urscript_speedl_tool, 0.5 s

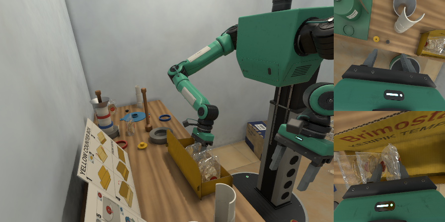R 100 536 683, -27 93 -24, -36 14 92, 44. L 285 364 363, -28 95 -10, -35 0 94, 69. Base. Camera 621, -3 40 92, 100 8 0

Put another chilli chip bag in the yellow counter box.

speedl(in_tool([0.016, -0.003, -0.044, 0.00, 0.00, 0.00]), a=5) # right
rq_move(136) # right
speedl(in_tool([0.000, 0.000, 0.000, 0.00, 0.00, 0.00]), a=5) # left
rq_move(96) # left
set_base([0.000, 0.000, 0.000])
